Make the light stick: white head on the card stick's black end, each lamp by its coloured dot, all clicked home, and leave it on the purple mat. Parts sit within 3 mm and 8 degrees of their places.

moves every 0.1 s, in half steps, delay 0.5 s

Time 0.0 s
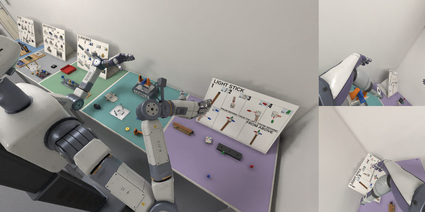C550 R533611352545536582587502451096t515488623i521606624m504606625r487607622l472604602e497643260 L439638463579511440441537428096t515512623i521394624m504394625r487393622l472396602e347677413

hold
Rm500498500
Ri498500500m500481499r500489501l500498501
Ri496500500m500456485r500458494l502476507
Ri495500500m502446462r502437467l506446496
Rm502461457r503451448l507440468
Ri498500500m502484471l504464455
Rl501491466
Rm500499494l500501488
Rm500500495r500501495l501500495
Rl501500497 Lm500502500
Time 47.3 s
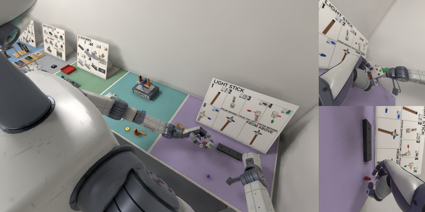C550 R615700312567574502498500600013t517528606i518567608m507544574r490540566l479539560e553620224 L555674331562507422425536444015t515476624i515435626m507456566r490458558l478459553e440638363

hold
Rt500505500i500495500
hold
Ri500495500
Ri500495500
Rt500501500i501495500
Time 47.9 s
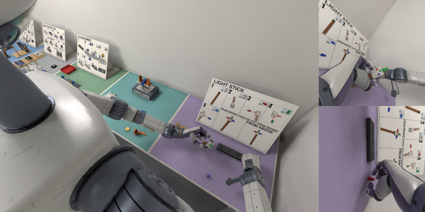C550 R615702312567574502498500600013t517528606i518567608m507544574r490540566l479539560e552622225 L555674331562507422425536444015t515476624i515435626m507456566r490458558l478459553e440638363

Rt500502500i501495500
Rt500503500i501495500
Rt500503500i500495500
Rt500501499i500498498
Rt501504497i501496496m500500497r500500498l500500498
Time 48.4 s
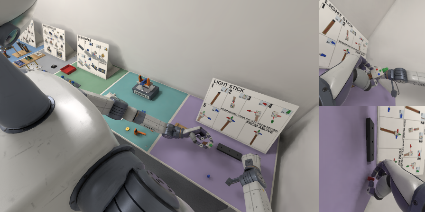C550 R615702312567574502498500600004t517533606i518559608m507544574r490540566l479539560e552622225 L555674331562507422425536444015t515476624i515435626m507456566r490458558l478459553e440638363

Rt501506496i501494495r500500497
Ri501494497m500500497l501500497
Rt501507497i501493497m500500497r500500497
Rm500500497r500500497l501500497
Rm500500497r500500497
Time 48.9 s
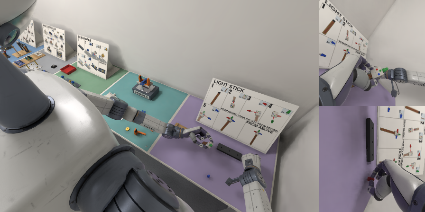C550 R615702312567574502498500600001t517534607i519556608m507544574r490540566l479539559e552622225 L555674331562507422425536444015t515476624i515435626m507456566r490458558l478459553e440638363

hold
Rm500500497r499500497l500500498
R500498500
R500482502m500500497r500501498l500501498
R495464503501498502500 L500500498502500500500
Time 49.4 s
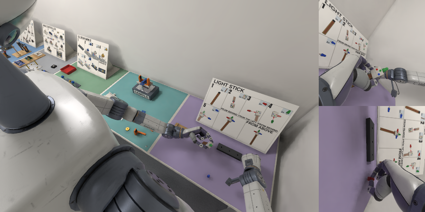C550 R615702312567574502498500600001t517534606i519556608m507544569r491540561l480539555e552622225 L555674331562507422425536444015t515476624i515435626m507456566r490458558l478459553e440638363

R484454506504494507500m500501498l500501499 L499500498506502499500t499495499i501506498r500500501
R471454510507490514500r499501499 L498504500511504498500
R457462514509484521500 L498506500516506500500
R448466518512480526500 L499508498520508501500
R444472519513478530500r500502499l500501499 L497508495523508499500
R442472519515476530500 L497508497525508498500
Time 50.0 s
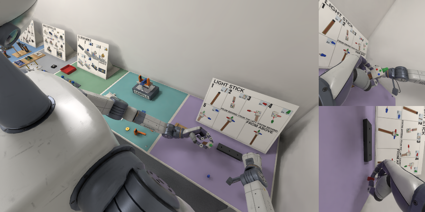C550 R614699312567575502497499600001t517534606i519556608m507544564r490540557l479540552e554619224 L555674331562507422425536444015t515476624i515435626m507456566r490458558l478459553e440638363

R442472517515476530500 L497508497525510500500
R442474517515478530500 L497510497525510500500
R445476516515478532500 L497508495523508499500
R445480514513476532500 L498508493523508499500
R447484508513474530500 L497508495525508500500
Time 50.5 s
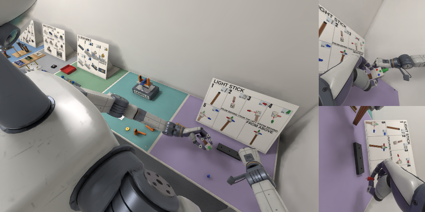C550 R602689317550585518484489598001t517534606i519555608m507545563r490542556l478541551e562604221 L554676330558519420423544455016t514476624i515435625m507456566r490458559l478459553e441636366

R449490506513476530500 L499508496525510500500t502494499
R452492505513476530500 L497508495523510499500
R452492505515476530500 L497506495523508499500
R452494503513476530500 L497508497523508499500
R450494504513476530500 L497510495523508499500
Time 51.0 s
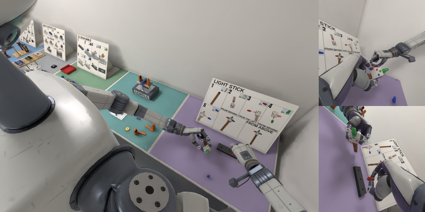C550 R587683322521590537470470591001t517534606i519555608m507545563r490543556l478542551e569589227 L553679329552536422420553472016t514476624i515435625m507456566r490458559l478459553e443633370

R454496503512478526500 L499508496521508499500
R456502504511482521500 L497510495518508500500
R460508505508488516500 L499510498513506499500
R465512502504492509500 L499510498508502500500
R475512502501496504500 L499510498
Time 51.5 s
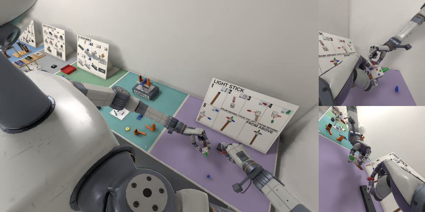C550 R572680323487586550463450578001t517534606i519555608m507545563r490543556l478542551e570590233 L552682328546552428419558490016t515476624i515435625m507456566r490458559l478459553e444630373

R484510500 L500506500
R492506500
hold
L500500500
hold
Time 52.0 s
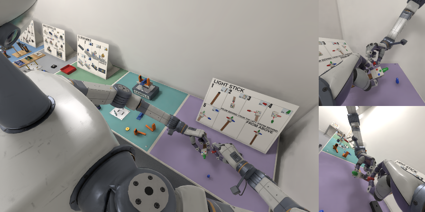C550 R561681325466578553462437568001t517534606i519555608m507545563r490543556l478542551e570596238 L551685328543561433419559503016t515476624i515435625m507456566r490458559l478459553e446628374

hold
R498498500500500498500
R498498500501500494500
R496500499
R494502499501502496500
R492506498
R492506500
